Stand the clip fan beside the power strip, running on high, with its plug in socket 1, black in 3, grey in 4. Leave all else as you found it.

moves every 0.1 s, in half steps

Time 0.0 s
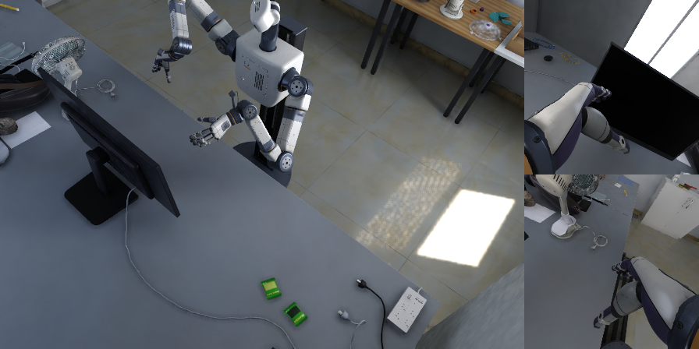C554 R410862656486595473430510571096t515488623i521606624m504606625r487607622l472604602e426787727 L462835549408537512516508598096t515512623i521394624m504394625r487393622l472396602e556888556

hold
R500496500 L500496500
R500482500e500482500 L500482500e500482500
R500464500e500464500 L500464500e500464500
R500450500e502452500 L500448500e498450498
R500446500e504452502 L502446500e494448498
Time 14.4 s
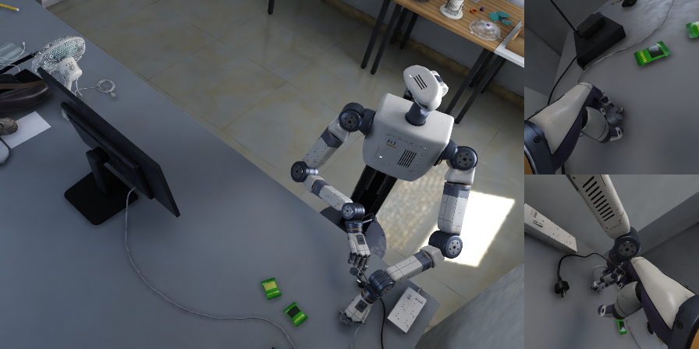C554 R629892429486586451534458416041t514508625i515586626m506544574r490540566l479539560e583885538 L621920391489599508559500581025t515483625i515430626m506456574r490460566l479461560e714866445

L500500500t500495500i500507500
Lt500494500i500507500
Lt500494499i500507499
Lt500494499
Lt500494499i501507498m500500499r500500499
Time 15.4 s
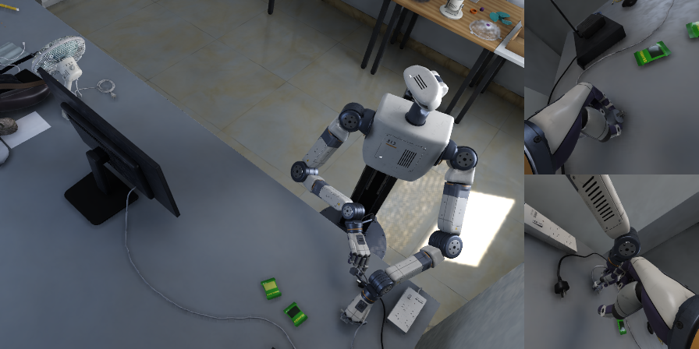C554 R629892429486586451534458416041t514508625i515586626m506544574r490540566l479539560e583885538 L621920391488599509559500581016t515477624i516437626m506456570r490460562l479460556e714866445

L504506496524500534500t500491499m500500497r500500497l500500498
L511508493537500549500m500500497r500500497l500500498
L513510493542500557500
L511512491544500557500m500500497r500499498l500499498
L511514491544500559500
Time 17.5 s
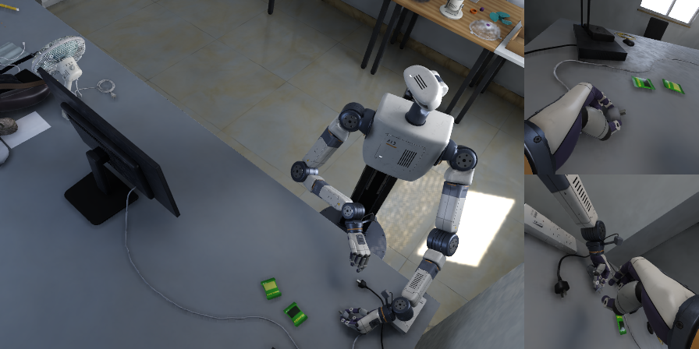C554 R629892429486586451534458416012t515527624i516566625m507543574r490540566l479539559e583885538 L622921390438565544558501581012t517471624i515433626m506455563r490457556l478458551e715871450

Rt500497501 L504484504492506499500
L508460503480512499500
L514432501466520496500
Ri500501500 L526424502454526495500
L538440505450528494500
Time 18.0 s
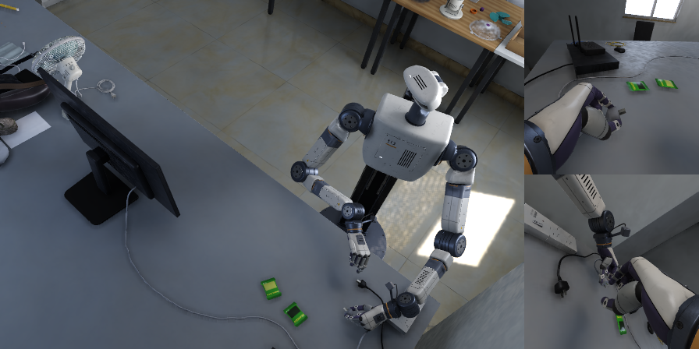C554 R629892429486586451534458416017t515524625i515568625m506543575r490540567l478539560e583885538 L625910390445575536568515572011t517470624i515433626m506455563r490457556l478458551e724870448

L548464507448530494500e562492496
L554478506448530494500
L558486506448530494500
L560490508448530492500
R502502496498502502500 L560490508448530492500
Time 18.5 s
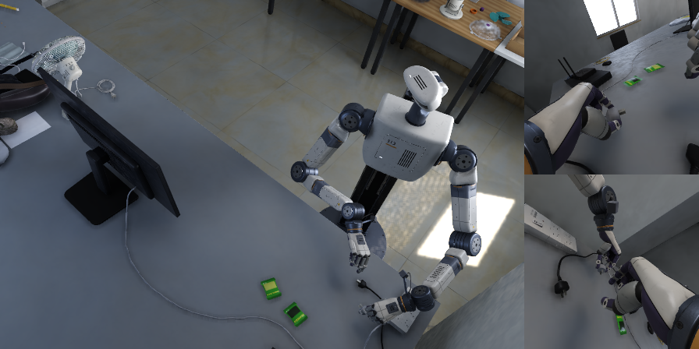C554 R629892429486586451534458416017t515524625i515569625m506543575r490540567l478539560e583885538 L637905390455588514583535544011t517470624i515433626m506455563r490457556l478458551e739869450

R507508488496508502500 L560492508448532492500
R511516481494512504500 L560492506448532494500
R514516477492514503500 L560492506448530494500
R514518475490518505500 L562494508448530494500
R516522471487520507500 L562494508446530492500
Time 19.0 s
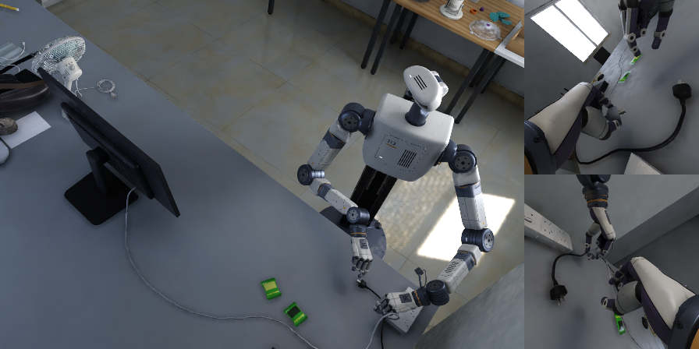C554 R631895425479583448526454415017t515524625i515569625m506543575r490540567l478539560e592889538 L653903391461590481592540499011t517470624i514432626m506455563r490457556l478458551e753868454

R518524467485522507500 L560494508448530492500
R519526465485522507500 L560494506448530494500
R519526465485524507500 L558500506448530494500
R519526465485524507500 L552508506446530494500
R518524467487522507500e562500480 L544516505446532492500
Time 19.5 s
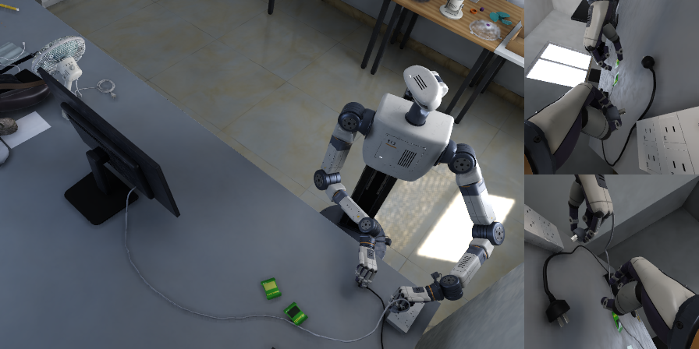C554 R635901416464575444513445417017t515524625i515569625m506543575r490540567l478539560e612893536 L668902392457577453589525461011t517469624i514432626m506455563r490457556l478458551e765866461

R516520471489518507500e532494472 L536524505448532492500
R512518475490516505500e514492467 L530528502452528493500
R510518477492514505500e512492469 L524528504458522495500
R509512483494510504500e510492475 L516518501472516496500
R505504490496506502500 L508508501486508499500
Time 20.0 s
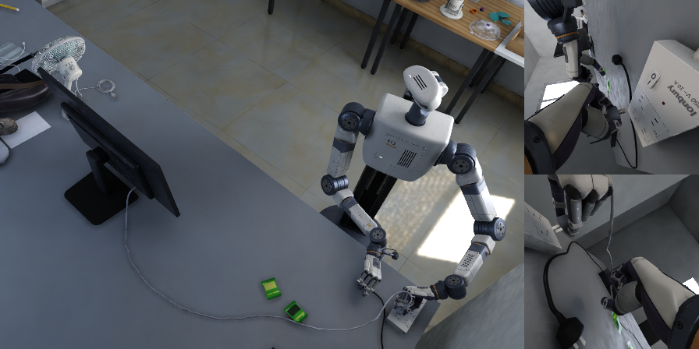C554 R638905410454569444505439421017t515524625i515569625m506543575r490540567l478539560e618891529 L674907393449560438578502438011t517469623i514432626m506455563r490457556l478458551e768868467

hold
hold
R500500502
hold
hold
hold
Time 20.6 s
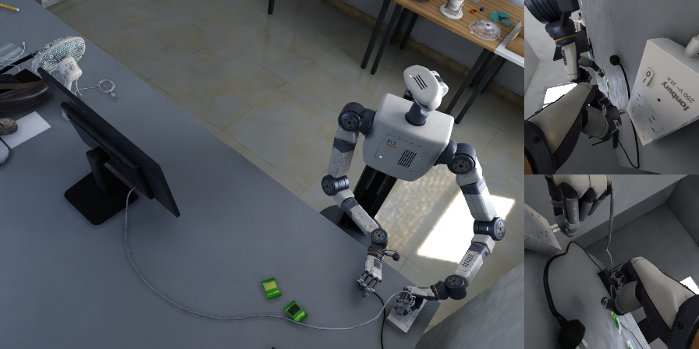C554 R638905410453568444504438421017t515524625i515569625m506543575r490540567l478539560e618891529 L674907392449558437578501437011t517469623i514432626m506455563r490457556l478458551e768868467

R502500502
hold
hold
hold
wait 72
L502514498494508502500
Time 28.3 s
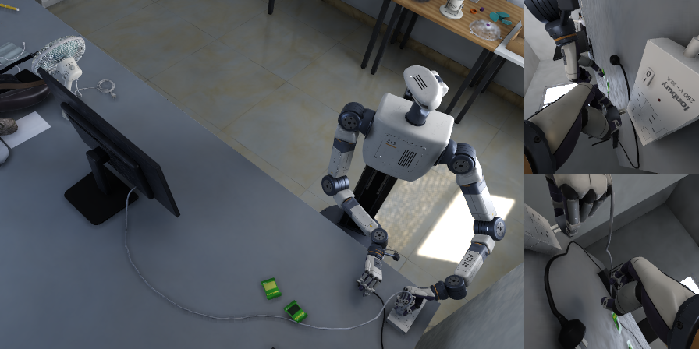C554 R638905410453568444504438421017t515524625i515569625m506543575r490540567l478539560e618891529 L674907392448558437578500437011t517469623i514432626m506455563r490457556l478458551e768868467

L506526494490516505500
L504524496492514505500
L502510498
L500502500
hold
hold
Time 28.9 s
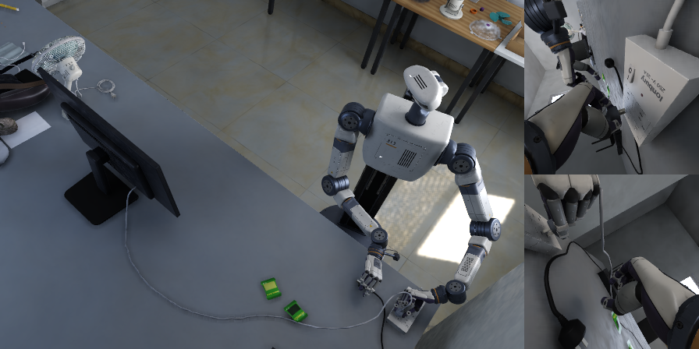C554 R638905410453568444504438421017t515524625i515569625m506543575r490540567l478539560e618891529 L675911392443554439573499431011t517469623i514432626m506455563r490457556l478458551e765871468

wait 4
L500502500
L500506500
L500508500
L500508502
hold
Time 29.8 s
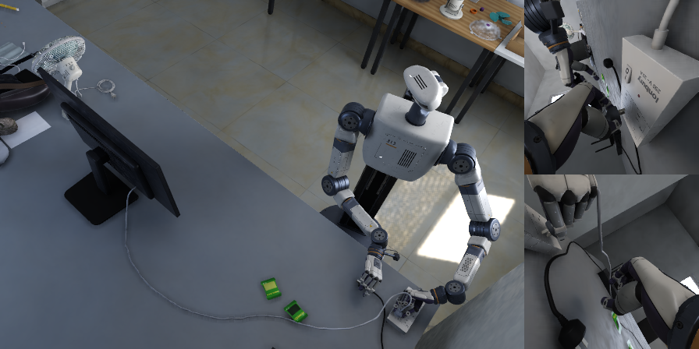C554 R638905410453568444504439421017t515524625i515569625m506543575r490540567l478539560e618891529 L675912392442554439573499431011t517469623i514432626m506455563r490457556l478458551e765871468

L500502500
hold
hold
hold
L502504500
L504510500
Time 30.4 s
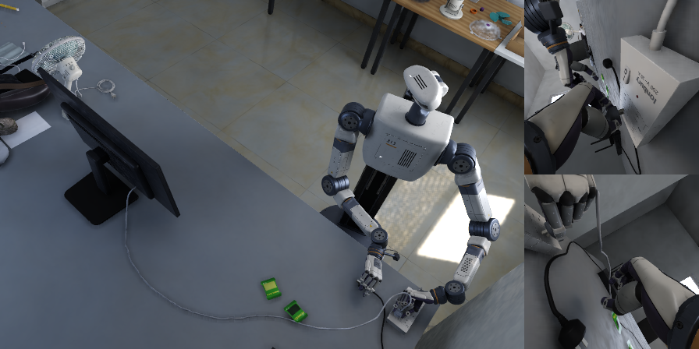C554 R638905410453568444504438421017t515524625i515569625m506543575r490540567l478539560e618891529 L675912392443554438573499431011t517469623i514432626m506455563r490457556l478458551e765871468

L504514502504500504500
L506516502506500506500
L506520502507500509500i512553471
L506522500506500506500
L504518500504500504500
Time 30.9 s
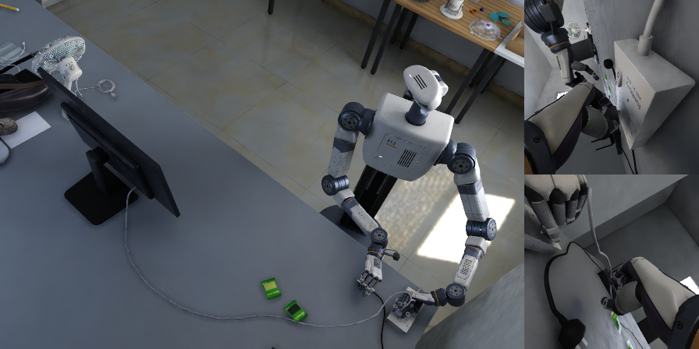C554 R638905410453568444504438421017t515524625i515569625m506543575r490540567l478539560e618891529 L676915392439552440573506432010t513467623i514429626m506455563r490457556l478458551e763873469

hold
hold
hold
hold
L500506500t508464481i512555471
L500502500t506473488i508544481m500501502r500501502l500501501
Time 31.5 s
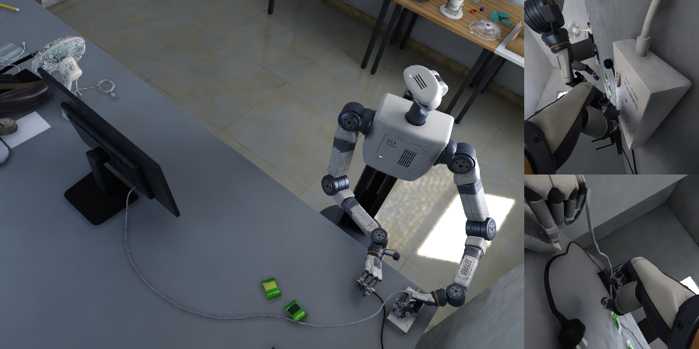C554 R638905410453568444504438421017t515524625i515569625m506543575r490540567l478539560e618891529 L676915392439552440573507432009t512466623i514429626m506455563r490457556l478458551e763874470

L498492500504502494500t504494498i504520494m500500506r500502506l501501502
L496482502509502487500t502510502i501502499m500501510l501502507
L494468502514504479500t501511501i500498499r500501507l501501505e519458459
L494458502514504477500t499509501i499496499l500501504
L498470500509504483500t500505500m500500502r500501503l500500504
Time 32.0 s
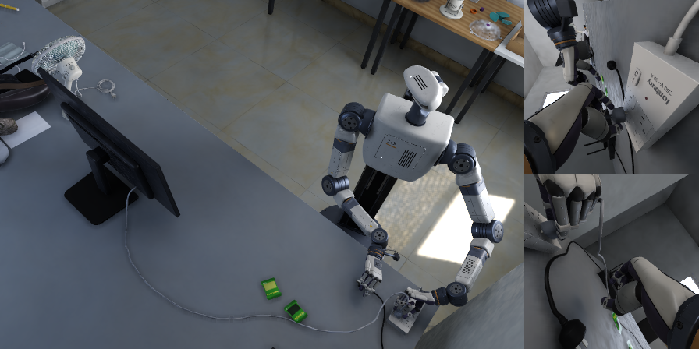C554 R638905410453568444504439421017t515524625i515569625m506543575r490540567l478539560e618891529 L675910392445564446572503431020t515478624i515429625m506456573r490459564l479460557e766867463

L498488500505502492500t500501500i500499500l500500504
Lt500499500r500500501l500500504
hold
Ll500501502
hold
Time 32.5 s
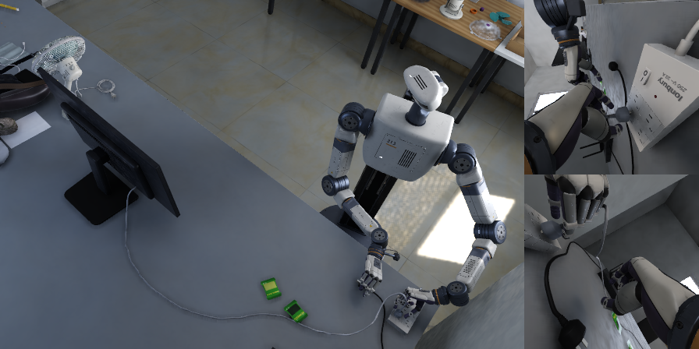C554 R638905410453568444504438421017t515524625i515569625m506543575r490540567l478539560e618891529 L675909392447566448571502430022t515479625i515428625m506457574r490460566l479461562e766866462

L498498500507500492500t500489500i500511500l500500499
L498496498519500481500t501485497i501514497m500500499r500500499l500500497
L496494494530500470500t500496500i500503500m500500501l500500498
L497494490532498466500t500498499i500503499m500500501l500500499
L497496490535498464500t502478491i504522491m500500499r500500498l500499498
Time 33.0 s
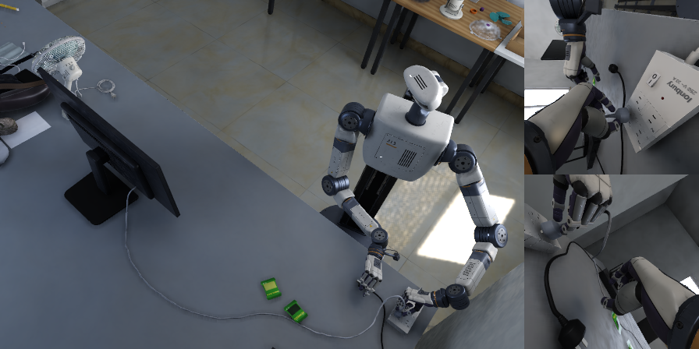C554 R638905410453568444504438421017t515524625i515569625m506543575r490540567l478539560e618891529 L675908392456579458572502430007t515469624i516437625m506457574r490460566l479461560e761861454

L497498492534498466500t500498501i500502501m499500500r500500501l500499500
L494498494530500470500t500500501i499500500m500500499r500500501l500500499
L496502494524500476500t500503502i499499501m500500499r500499500
L496502496515500483500t500505501i499496501m500500501r500500501l500501501
Li499496502r500500501
